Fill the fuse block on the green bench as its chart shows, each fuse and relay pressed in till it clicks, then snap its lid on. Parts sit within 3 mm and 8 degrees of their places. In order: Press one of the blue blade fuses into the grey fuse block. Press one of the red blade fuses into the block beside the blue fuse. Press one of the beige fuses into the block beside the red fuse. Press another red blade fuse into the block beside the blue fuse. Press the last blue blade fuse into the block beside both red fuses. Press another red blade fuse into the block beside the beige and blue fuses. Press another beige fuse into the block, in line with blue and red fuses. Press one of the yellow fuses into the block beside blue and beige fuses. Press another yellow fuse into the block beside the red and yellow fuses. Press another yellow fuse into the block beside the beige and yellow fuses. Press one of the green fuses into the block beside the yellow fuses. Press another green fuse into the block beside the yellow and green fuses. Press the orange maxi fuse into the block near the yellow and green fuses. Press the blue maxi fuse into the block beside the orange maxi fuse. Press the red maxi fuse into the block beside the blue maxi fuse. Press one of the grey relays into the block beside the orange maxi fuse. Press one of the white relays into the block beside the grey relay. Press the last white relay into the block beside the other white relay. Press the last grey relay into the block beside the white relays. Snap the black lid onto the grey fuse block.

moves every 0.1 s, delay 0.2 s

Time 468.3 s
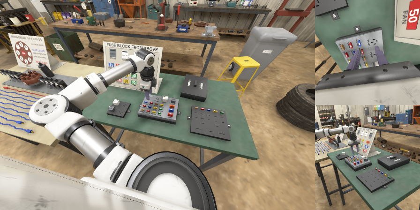C550 R478612364500600501524499597043e421561292

R448500499
R448500499
R448501499500500501500
R448503498
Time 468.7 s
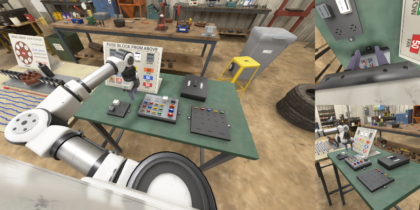C550 R455612364500600501524499597043e416562281

R451507498
R463514499
R477519500
R490517501
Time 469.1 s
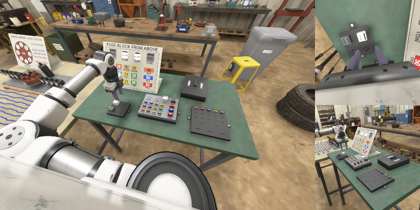C550 R434614363500600501524499597043e414565275

R497512500
hold
R500501500
hold
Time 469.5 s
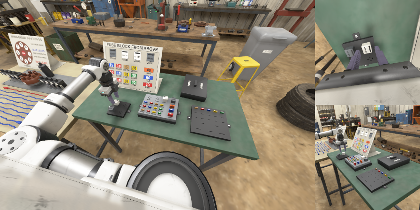C550 R430620363500600501525500597043e414567274

hold
R500511500
R500520499e499512499
R501518499e499513499
R501510499
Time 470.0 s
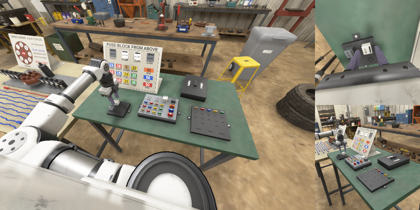C550 R430623363500600501525500597043e413570274

R500504500
hold
hold
R500500500500500500460
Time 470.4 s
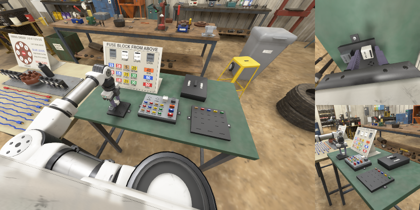C550 R430627363500600501524499597043e413572274

R500500500500500500460
R500500500500500500460
R500500500500500500467
hold
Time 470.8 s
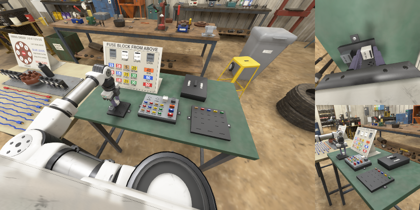C550 R430627363500600501525499597028e413572274

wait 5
R500490500
R500480500
R503471500
R509466500
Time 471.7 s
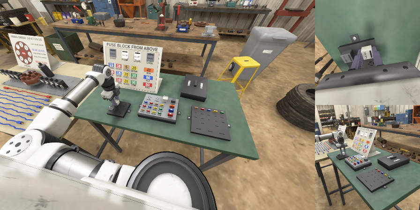C550 R430624363500600501524499597027e413569274

R522467502
R534473503
R543484504
R547493504
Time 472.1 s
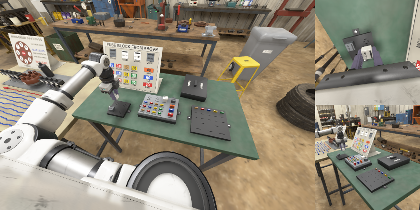C550 R436611364499600501524499597027e415562277

R550499504
R550500504
R549500504
R549500504
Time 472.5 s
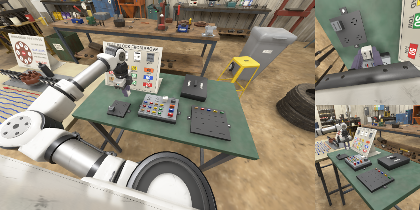C550 R454608365499600501524499597027e418560283

R549500504
R549501504
R548505504500500499500
R545509504
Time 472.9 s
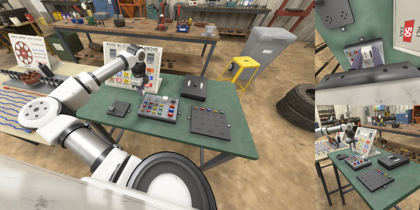C550 R478608367499600501524499597027e425558297

R533516503
R520521502
R509518501
R502511500
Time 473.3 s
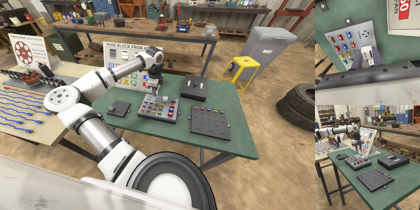C550 R495613368500600501524500597027e431560305

R499505500
hold
R500500500
hold
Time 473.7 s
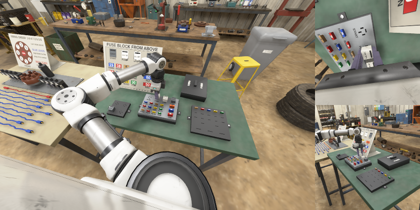C550 R496618369500600501524499597027e431562306

hold
R500501499
R501501499
R501502500
R500502500
R500505500
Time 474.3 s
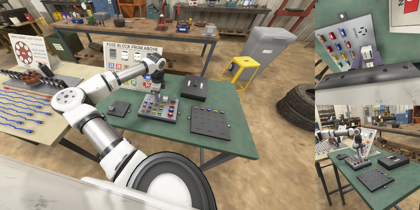C550 R496618368500600501524499597027e431562306

R500508500
R501512500
R500516500
R500515500
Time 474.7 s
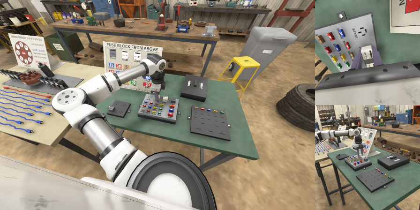C550 R496620368500600501524499597027e431563306

R500510500
R500505500
R501501500
R501500500
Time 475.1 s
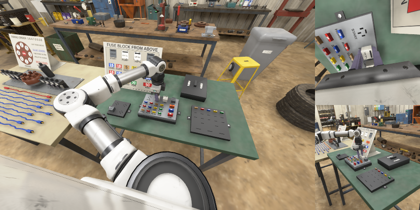C550 R496621369500600501524499597027e431564306

hold
hold
R500499500500500499516
hold
hold
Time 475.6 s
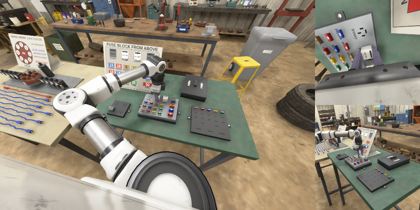C550 R496621368500600501524499597027e431563306

hold
hold
R500501500
hold
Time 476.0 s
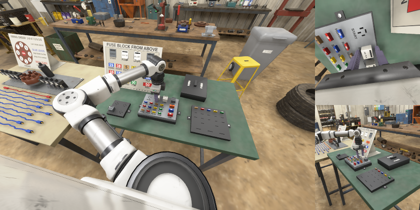C550 R496621368501600501524499597043e430564306

hold
hold
R500489500e501499501
R497478499
R485478495
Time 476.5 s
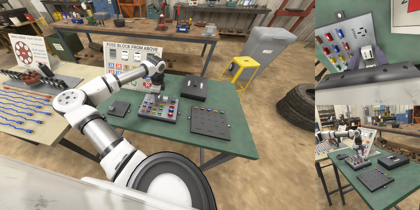C550 R496621368501600501524499597043e430564306

R469483491500500501500
R457490489
R450496487
R447500486
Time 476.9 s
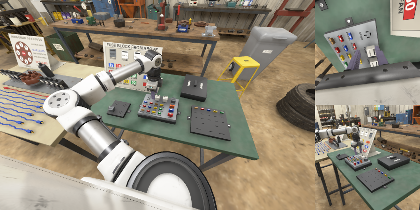C550 R487612366500600501524499597043e425561297

R446500485
R447500486
R447500486
R447500486
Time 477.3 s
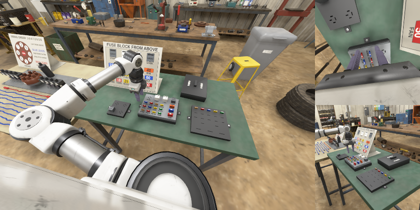C550 R464612360500600501524499597043e416562281

R446501486
R447503486
R450507486
R461514489
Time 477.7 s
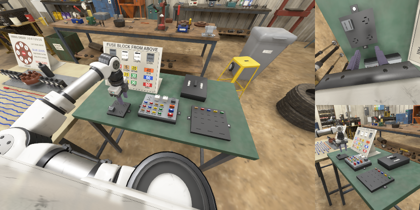C550 R444612354500600501524499597043e413563270

R475519493500500501500
R488517497
R497511500
R500506500
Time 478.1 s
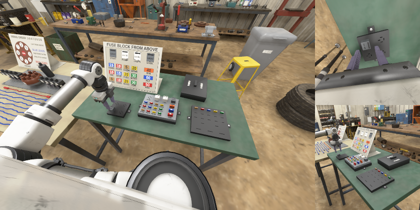C550 R427617350500600501524499597043e411567261

hold
R500500500
hold
hold
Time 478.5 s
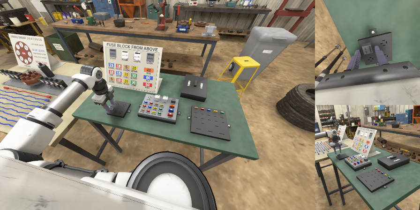C550 R426620349500600501524499597043e411568260

hold
R500511500
R501520500
R501518500
R500510500
hold
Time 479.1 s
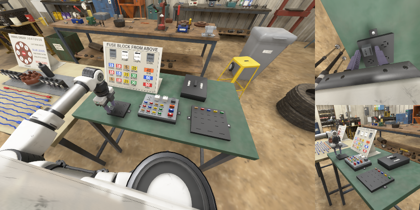C550 R427626349499600501524499597043e411571260

R500501500
R500500500500500500460
R500500500500500500460
R500500500500500500460
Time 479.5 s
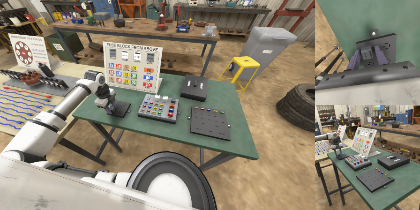C550 R427627349499600501524499597043e411571260

R500500500500500500464
hold
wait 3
R500491500
R501480500
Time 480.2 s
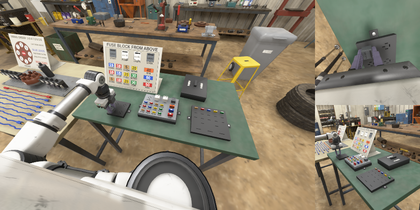C550 R427627349499600501524499597027e411571260

R504469502
R510464504
R523467509
R536474514
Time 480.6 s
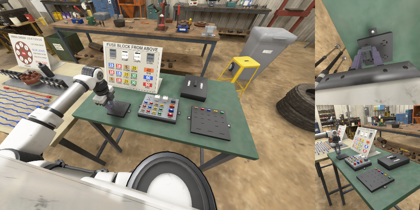C550 R428618350499600501524499597027e411565262

R544485517
R548494519e508497532
R549499520
R549500520
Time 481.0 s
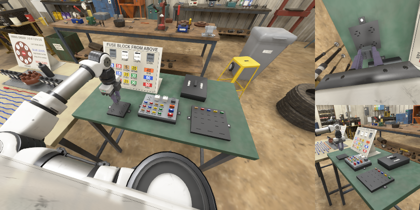C550 R443608356499600501524500597027e414561273

R549500519500500499500
R550501519
R549504519
R546509518
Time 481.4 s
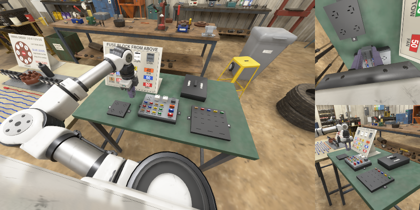C550 R465608364500600500524500597027e420559289

R534516513
R521521508
R509518504
R503511501
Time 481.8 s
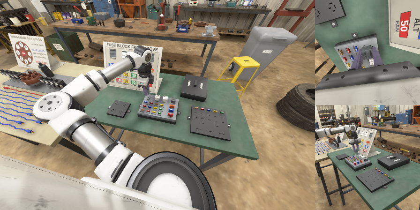C550 R481612371500600500524500597027e426560299

R500505500
hold
hold
hold
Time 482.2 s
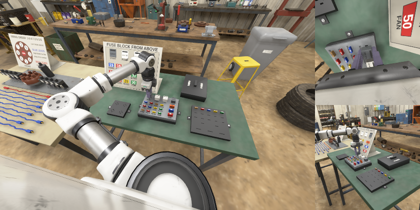C550 R484618372500600501524499597027e427563301

R500501499
hold
R500502499
R500503500
R500505500
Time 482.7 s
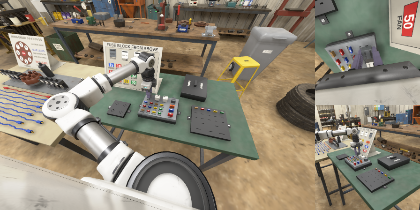C550 R484618371500600501524499597027e427563301

R500507500
R500512500
R500516500
R500515500
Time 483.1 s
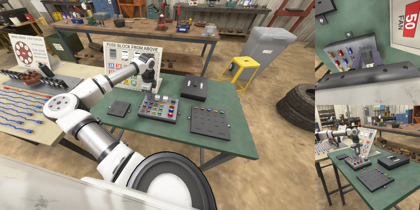C550 R483620372500600501524499597027e427564301

R500510500
R500505500
R500500500
R500499500
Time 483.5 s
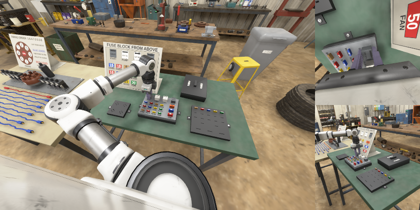C550 R483621372500600501524499597027e427565301

hold
hold
R500499500500500500516
hold
hold
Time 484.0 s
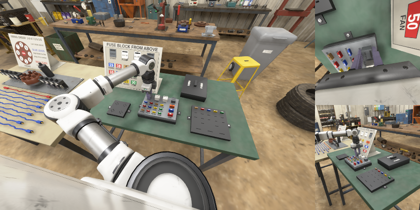C550 R483621371500600501524500597027e427564301

hold
hold
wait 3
R500489500
R500478500500500500497
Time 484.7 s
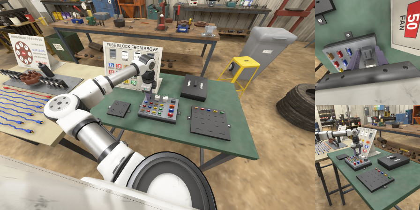C550 R483621371500600501524499597043e427564301

R503473501
R508475503500498500500
R519479507500492500500
R529483510500486500500
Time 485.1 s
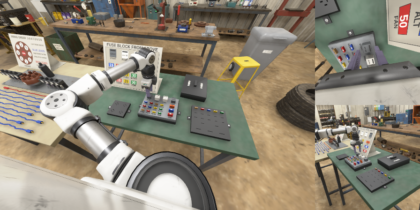C550 R484612372500600501524499597040e427561301

R535490512500482500500
R537497514500482500500
R538501514500482499500
R538501514500482499500
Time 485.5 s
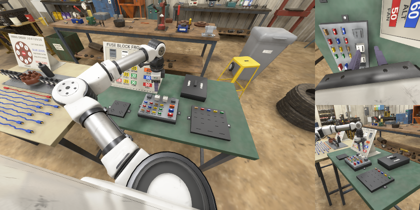C550 R499606377500600501500499600040e437555311

R537500514500482500500
R538501514500482500500
R538501514500482500500
R537501514500483500500
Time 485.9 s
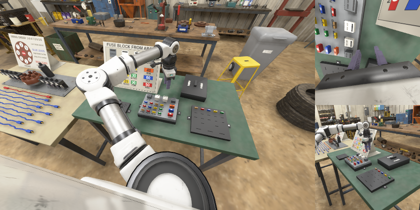C550 R515606383500600500472500596040e450553321

R537501514501483500500
R538501513501482500500
R538501513500482500500
R538501514500482499500
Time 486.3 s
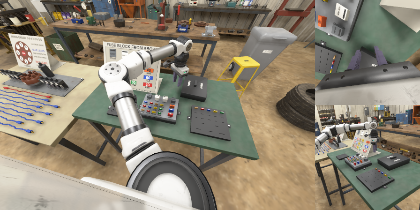C550 R532607389500600500448500585040e464553329

R538501514501483499500
R537501514501483500500
R537501514500482500500
R537501513500482500500
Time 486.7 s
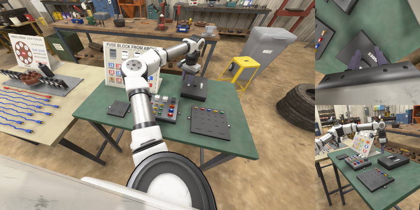C550 R548607395500600500427500569040e481553335

R533501512501482500500
R528501510501483500500
R520501508501483500500
R514501505500483500500
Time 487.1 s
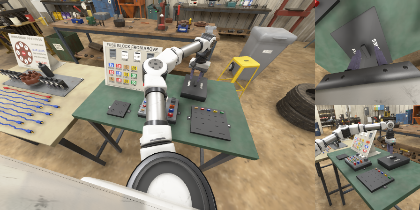C550 R562608400500600500412500547040e497555337

R507500503500489500500
hold
hold
hold
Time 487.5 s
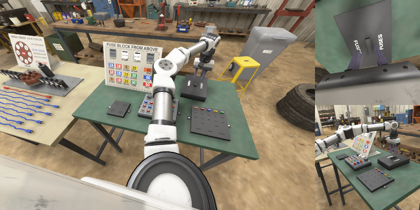C550 R566608401500600500405500532040e503555338

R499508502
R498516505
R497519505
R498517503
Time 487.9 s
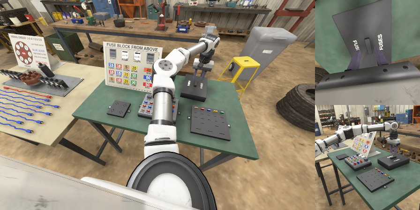C550 R565611402500600500405500532040e503557338

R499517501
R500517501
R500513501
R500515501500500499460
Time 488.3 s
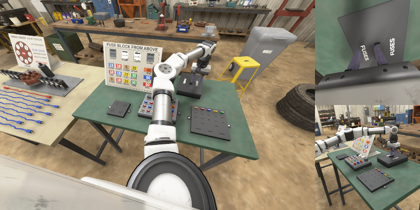C550 R565617403500600500405500532040e502560339

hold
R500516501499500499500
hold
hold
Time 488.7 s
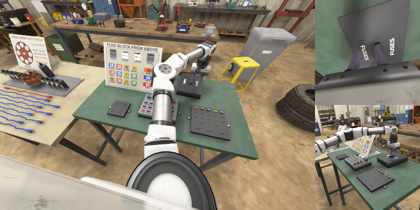C550 R565617404499600501405499532040e502560339

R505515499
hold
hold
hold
